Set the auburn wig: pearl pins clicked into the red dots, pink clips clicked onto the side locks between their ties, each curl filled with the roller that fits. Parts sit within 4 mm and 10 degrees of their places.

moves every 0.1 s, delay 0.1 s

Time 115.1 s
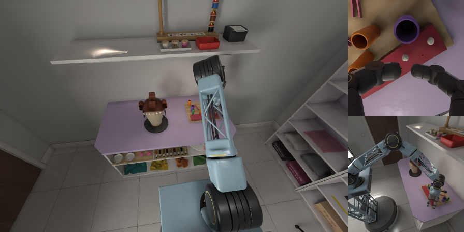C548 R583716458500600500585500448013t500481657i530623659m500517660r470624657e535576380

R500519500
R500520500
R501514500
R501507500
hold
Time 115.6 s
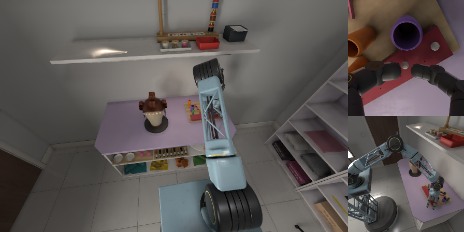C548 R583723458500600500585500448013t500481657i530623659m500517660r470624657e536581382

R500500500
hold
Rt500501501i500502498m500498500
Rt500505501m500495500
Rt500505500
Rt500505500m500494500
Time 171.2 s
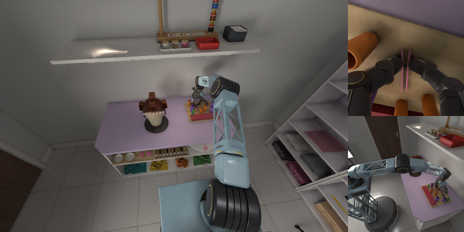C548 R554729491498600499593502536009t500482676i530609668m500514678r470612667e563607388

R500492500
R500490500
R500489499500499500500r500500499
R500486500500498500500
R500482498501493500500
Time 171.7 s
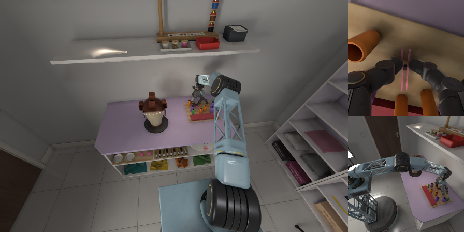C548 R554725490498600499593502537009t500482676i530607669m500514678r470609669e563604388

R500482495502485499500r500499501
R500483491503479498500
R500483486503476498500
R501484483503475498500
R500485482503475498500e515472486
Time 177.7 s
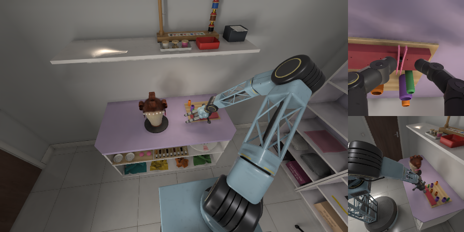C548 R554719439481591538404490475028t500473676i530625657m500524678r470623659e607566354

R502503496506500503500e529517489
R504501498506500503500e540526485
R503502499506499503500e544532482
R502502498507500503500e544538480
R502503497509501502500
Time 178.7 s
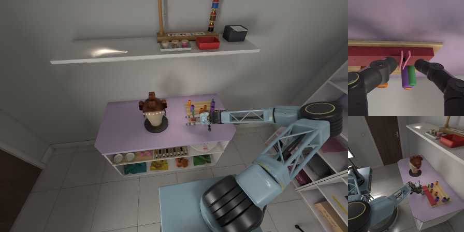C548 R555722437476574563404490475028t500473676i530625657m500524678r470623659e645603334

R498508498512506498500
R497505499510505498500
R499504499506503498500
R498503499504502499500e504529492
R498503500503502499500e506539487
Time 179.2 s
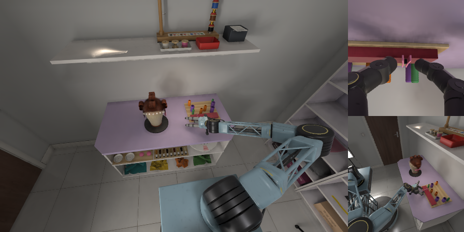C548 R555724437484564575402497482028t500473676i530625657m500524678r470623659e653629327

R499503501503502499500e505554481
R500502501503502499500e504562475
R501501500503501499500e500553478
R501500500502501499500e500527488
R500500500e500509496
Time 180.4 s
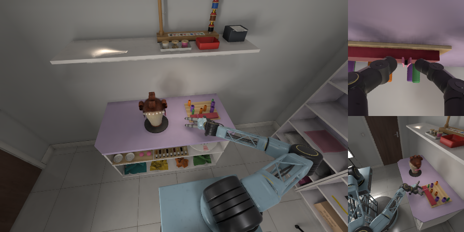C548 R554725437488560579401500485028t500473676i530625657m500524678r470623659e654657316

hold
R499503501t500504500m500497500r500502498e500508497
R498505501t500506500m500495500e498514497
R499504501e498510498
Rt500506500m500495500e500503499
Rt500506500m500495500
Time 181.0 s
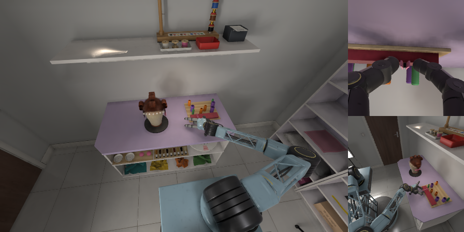C548 R554727437488560579401500485020t500478676i530625657m500521678r470622659e654661316

Rt500506500m500495500
Rt500506500m500495500
Rt500503498i500499501m500495498r500502498
Rt500506497i500496504m500488495r500499501
R500498500t500510495i500493506m500482492r500495504
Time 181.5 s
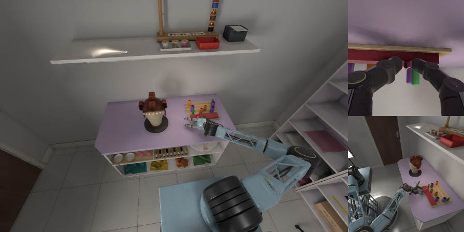C548 R554726437488560579401500485012t500483677i530625657m500518679r470622659e654660316

R500491500t500511495i500491507r500492506
R499483499t500512496i500490508m500482493r500491507
R496478497497500500500t500511496i500493505r500492506
R492476495494501499500i500496502r500492505e499470516
R483476488491502498500i500498502r500494504e493465526
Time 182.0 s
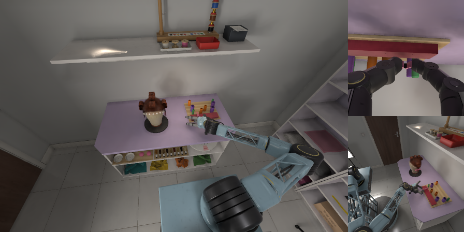C548 R553720437488561578401500485010t500483676i530611668m500516678r470613667e654654318

R474477480488503497500i500496503r500495503e488463534
R466480473486504496500i500493504r500494503e481464542
R460482470485504496500i500495503r500496502e475469546
R457485469486504497500i500499500r500496502e471475546
R456487469487503497500i500498501r500495502e466480546
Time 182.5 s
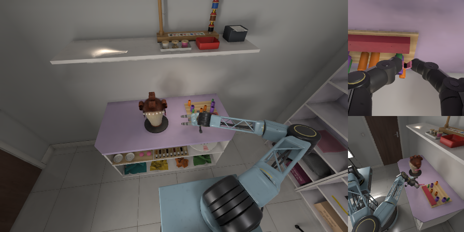C548 R539709425496577564401502490010t500483676i530603673m500516678r470603673e647637336

R455489470488503497500
R454491470489503497500e460489545
R453491471491502498500i500497501r500496502e458495542
R453492472492502498500e456498540
R452493474494502499500e453499539
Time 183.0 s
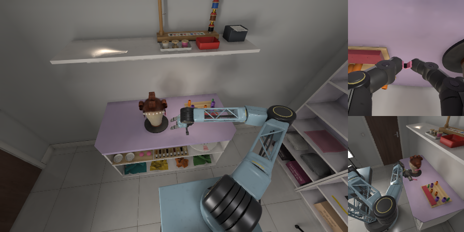C548 R515703408502588547400506494010t500483676i530601674m500516678r470597675e628629359

R451494476497501499500i500496501e451500536
R450494477e449500534
R450494478500500500500i500496502e447499532
R449495481503500501500e445502528
R449495483505499501500e443502525
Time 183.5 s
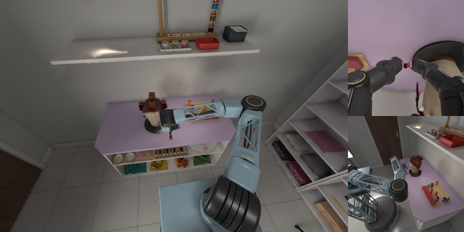C548 R489700395505590543400507496010t500483676i530596675m500516678r470595676e600629378

R448496484507498502500e442501522
R447497487509498502500
R447499492510498503500e440501516
R447501498511497503500e442505512
R450505509513497503500e448503508
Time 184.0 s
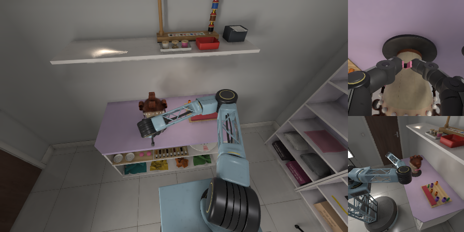C548 R460698388501583555400505495010t500483676i530595676m500516678r470595677e568629390

R455507520514497504500e454486504
R468508530514496504500e470477501
R480507536514496504500
R490506535511497503500
R495503529509498502500
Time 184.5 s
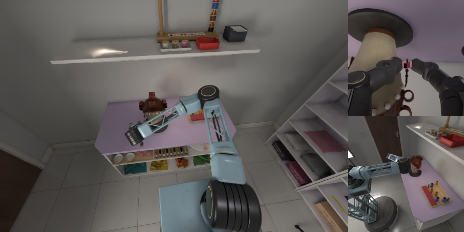C548 R439701401493567574400501490010t500483676i530595676m500516678r470595677e546623392

R499501517e504502500
R501500506502499501500e505504500
R502500502
hold
R501501500500499500500
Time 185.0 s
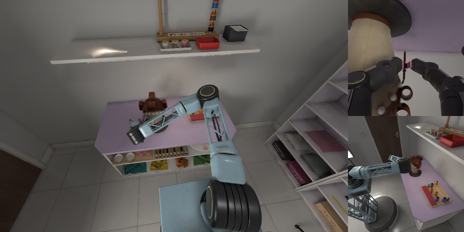C548 R437701408491560579401500488010t500483676i530595676m500516678r470595677e547623392

hold
R502500501500499500500
R503502503501496501500
R503502504502494502500
R502501504
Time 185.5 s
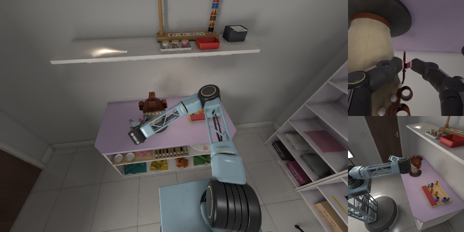C548 R438702409488560579401500485010t500483676i530595676m500516678r470595677e549623392

R500500505
R499500506
R500500506
R500500506
R499499506
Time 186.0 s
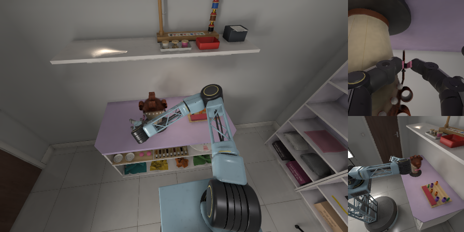C548 R438702412485558580402499482010t500483676i530595676m500516678r470595677e552622392

R499499505
R499500505e502503500
R500500506
R500500506
R499499504
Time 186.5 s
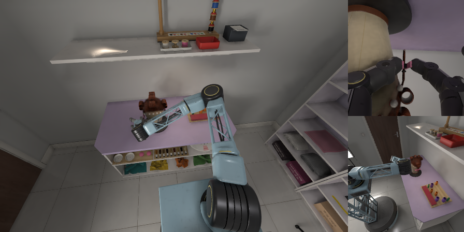C548 R438702415485559580402498482010t500483676i530595676m500516678r470595677e552622391

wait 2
Rt500510496
Rt500505498m500491497
Rt500499500m500500501
Rm500501500
Rt500499500
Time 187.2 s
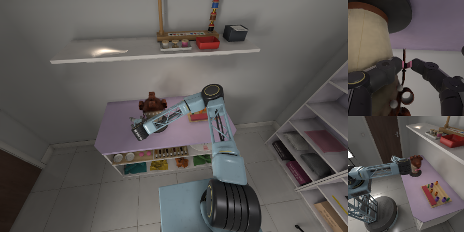C548 R437702416484559580402498482011t500483676i530595676m500517678r470595677e553621392

Rm500501499
Rt500499500
Rt500494500i500504498m500505500r500504498
Rt500491500i500516491m500508500r500516491
Rt500493500i500517491m500506500r500519489
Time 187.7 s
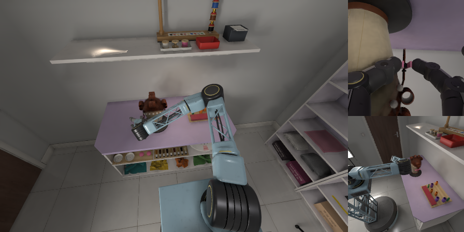C548 R438702416484559580402498482016t500480676i530595676m500519678r470595676e553621392

Ri500516490m500503500r500519488
Ri500516489r500515489
Ri500513490r500512491
R501500496t500499500
R502500491i500504496r500504496
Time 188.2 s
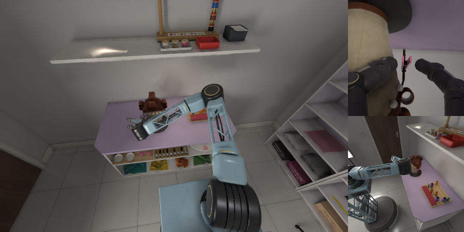C548 R437702416484559580402498482028t500474676i530621661m500525678r470620661e552621392

R502500488r500501499
R502500488
R502500488i500504496e500503501
R501500489e500504501
R501500493
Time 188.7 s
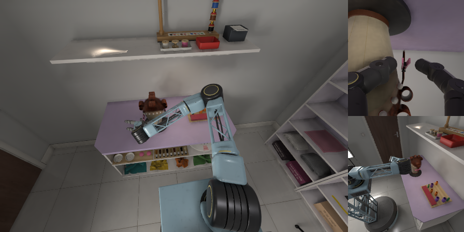C548 R438703410484558580402498482029t500473676i530621661m500525678r470625657e552622392

hold
hold
hold
hold
R499501500
R497501501500501500500
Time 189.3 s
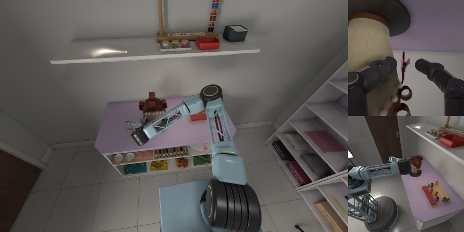C548 R439702408484558580402498482029t500473676i530621660m500525678r470625657e551623392

R495502502500502500500
R494502502500503500500
R494502502500503500500
R495501502500502500500
R496501502500502500500
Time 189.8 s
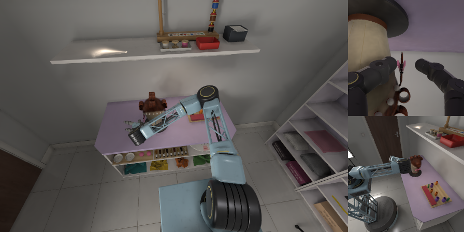C548 R436704409488559580401499486029t500473676i530621660m500525678r470625657e547624392

R495501502500503500500
R494502501500503500500
R494502501500504500500
R495502501500504500500e487499500
R494502500500504500500e486496500
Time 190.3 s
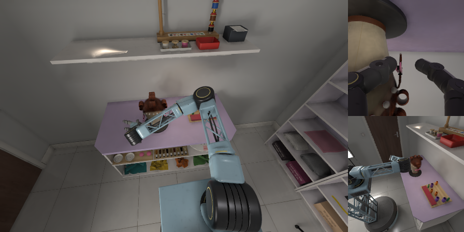C548 R433705410493559581400498492029t500473676i530621660m500525678r470625657e542626392

R495501501500503500500e486495499
R497501503e491493499
R497500504e494491499
R498498505
R499497506
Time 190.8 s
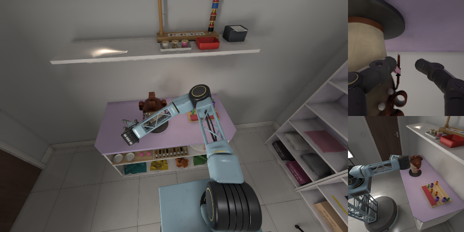C548 R431705412496558581400499496029t500473676i530621660m500525678r470625657e536622392

R500496505
R500495504
R499496504
R499498505
R499499505
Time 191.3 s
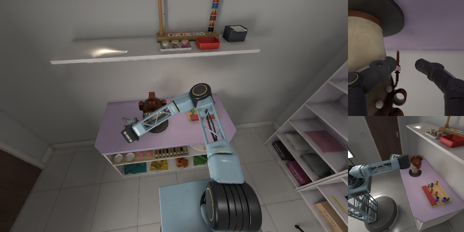C548 R431703414495559581400499495029t500473676i530621660m500525678r470625657e536620392

R500499505
R500499505
R499499506
R499499506
R499499505
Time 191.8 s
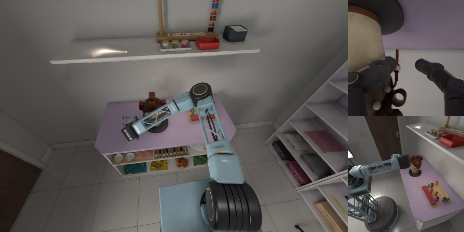C548 R430703417495559581400498495029t500473676i530621660m500525678r470625657e537620392

R500499505
R499500506e501502500
R499500506e500505500
R499500505t500501500
R500499506
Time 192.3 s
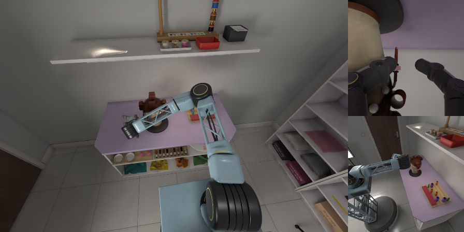C548 R430703420496559581400499496029t500473676i530621660m500525678r470625657e537620392

R499499508
R499498509
R501500499500500500500
R502500495
Rt500499500
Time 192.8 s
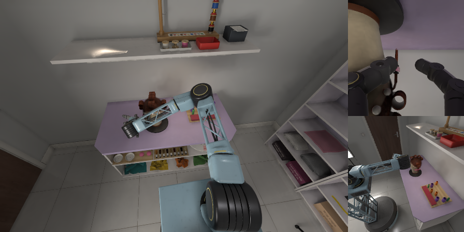C548 R429704420496560580400498496028t500474676i530621660m500525678r470625657e537620392

hold
hold
hold
R501497493
R502495486e500499500
R503494481e500499500
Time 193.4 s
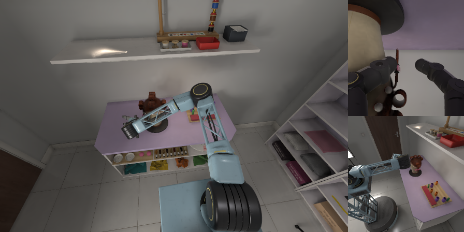C548 R430703418496559580400498496028t500474676i530621660m500525678r470625657e537620392

R503495481e499499500
R501496487
hold
hold
hold
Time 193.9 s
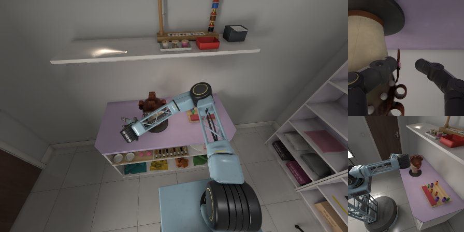C548 R431701412495559580400498496028t500474676i530621660m500525678r470625657e536619392

hold
R498500498 B500500499
R496500497500499500500 B500500495
R496500497 B500500491
R496500497500499500500 B500500488
R492500494500499500500 B500500486
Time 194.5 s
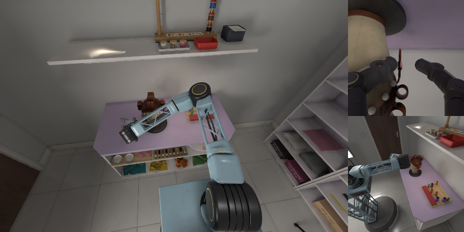C548 R429701411495559580400498495028t500474676i530621660m500525678r470625657e534619391

R488499491500498500500 B500500483
R486499489500497500500e488503499 B500500481
R485500488500497500500e487504499 B500500479
R482501486500496500500e486503499 B500500478
R480500483500496500500e483502498 B500500478
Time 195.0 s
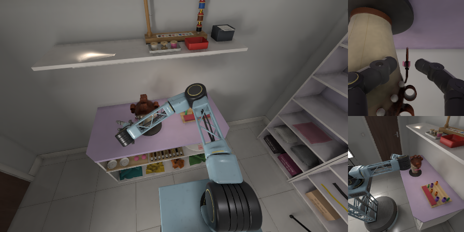C548 R422701405491559580400498490028t500473676i530621660m500525678r470625657e528620391

R480499482500496500500e481502497 B500500478
R479499481500496500500e481502497 B500500479
R480499482500496500500e482501497 B500500480
R481500481500496500500e483502497 B500500482
R482500482500496500500 B500500484
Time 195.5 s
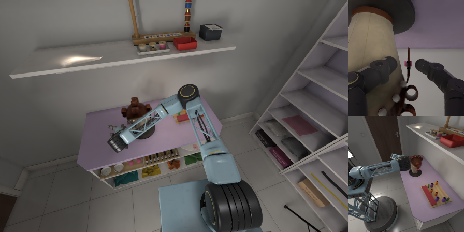C548 R411700396485559579401499483028t500473676i530621660m500525678r470625657e518621389

R483500483500496500500 B500500486
R486500486500497500500 B500500489
R489500487500497501500 B500500493
R490500489e491504498 B500500496
R492500491500498500500e494504499
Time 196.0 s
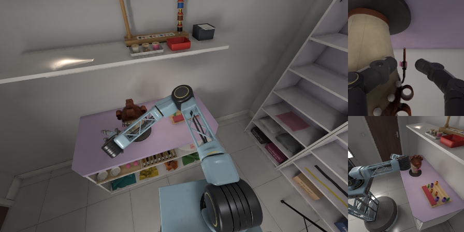C548 R403700388480559578403498477028t500473676i530621660m500525678r470625657e511620388

R494500494
R496500495500499500500
hold
R499500499
hold
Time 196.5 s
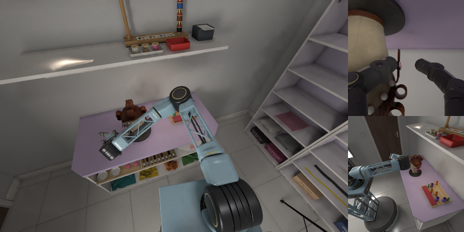C548 R400701385479559578403498475028t500473676i530621660m500525678r470625657e508622387

hold
hold
R514507498500496498500t500498500m500501500
R528516497499491496500t500494500m500505500e529499507
R540523500498486495500t500493500m500506500e546495510
R547527504498482493500e559489510
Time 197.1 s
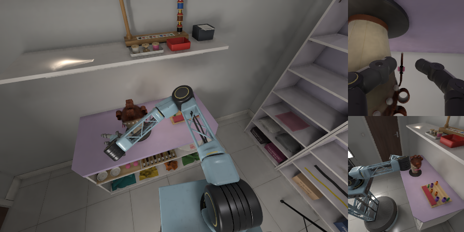C548 R405704384476560576405501469031t500472676i530621660m500526678r470625657e514621389

R553527507498479491500m500503500e567482507
R557526510497479490500e573479503
R557517515497480490500e573469497
R556509519496481491500e572460490
R549496523496483491500e560449483
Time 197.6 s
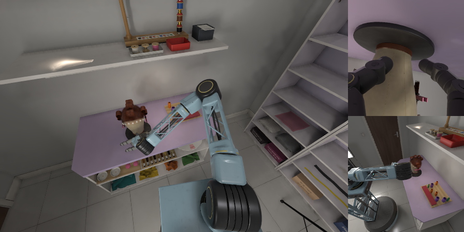C548 R433718388461568562424513437042t500467676i530621660m500531678r470625657e549612391

R542485525497485492500
R536479527497486492500e541444475
R535477530497487492500e542455474
R533476532496488493500e540465474
R529479531496489494500e531471477
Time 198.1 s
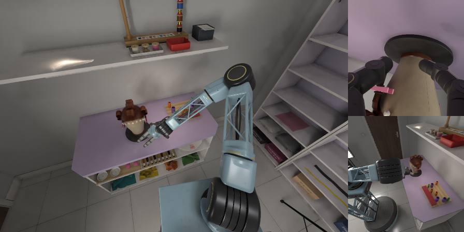C548 R456711401457577546447520417042t500466676i530621660m500531678r470625657e576585379

R526483529497490494500e519473481
R524485528498492495500e510474483
R522488525498493495500e500473485
R519492520498494496500
R515494517498495497500
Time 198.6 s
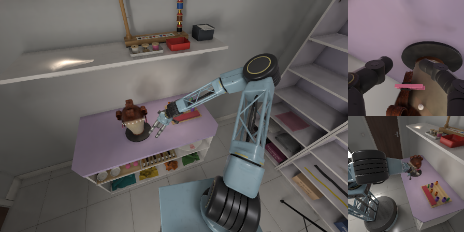C548 R471702416458584534465519408042t500466676i530621660m500531678r470625657e585570369

R515495517498496497500e483475490
R516494517499497497500e499492495
R516495518499496497500e520511500
R520496521498495496500e536529503
R524497525497495495500e537535504
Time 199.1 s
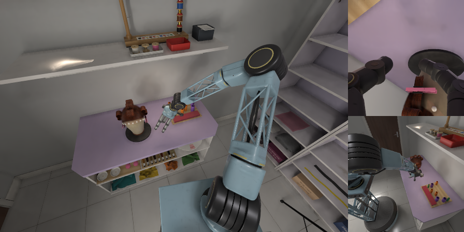C548 R479699425460587528474518405042t500466676i530621660m500531678r470625657e584563365

R526496526496494496500
R531496531496493495500
R539498539495493494500
R543501544494492494500
R544505545494492494500e509538511
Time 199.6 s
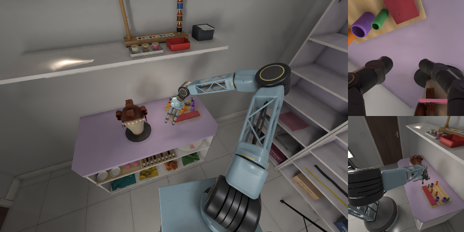C548 R496697441466593516487512402042t500466676i530621660m500532678r470625657e601582367

R540508542495494494500e501533512
R535511536495495495500
R526514527496496496500e494528512
R518517519497497497500e495524509
R509514510499498497500e495514506
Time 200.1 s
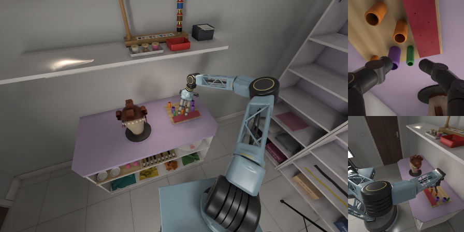C548 R516702461472596501500501400042t500466676i530621660m500532678r470625657e603601373

R503506504
hold
hold
R500502500500500500500
R500510500
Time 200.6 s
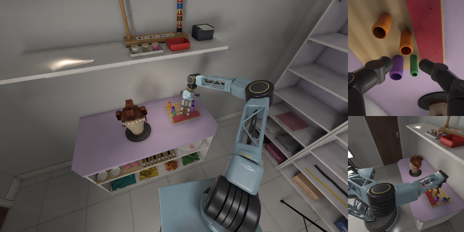C548 R518706464474597500502500400042t500466676i530621660m500532678r470625657e601604375

R500518500
R500520500
R500518500
R500515499
R500512499
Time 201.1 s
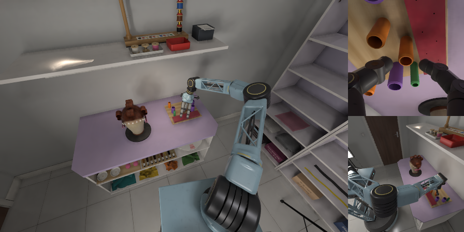C548 R518714464474597499502500400042t500466676i530621660m500532678r470625657e601609376

R500506500
hold
hold
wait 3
R501499500
hold
